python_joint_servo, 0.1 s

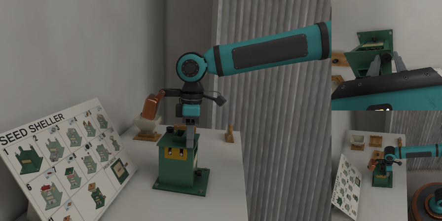R joints 17 -7 110 0 77 -9, 558 -155 165, 1 0 -100, 14 99 0, 36. Camera 659 550 446, -4 -97 -25, -100 4 1
arm.servo_j([0.301, -0.124, 1.914, -0.001, 1.343, -0.155])
arm.gripper.move(0.036)

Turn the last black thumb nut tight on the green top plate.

arm.servo_j([0.303, -0.122, 1.912, 0.010, 1.349, -0.779])
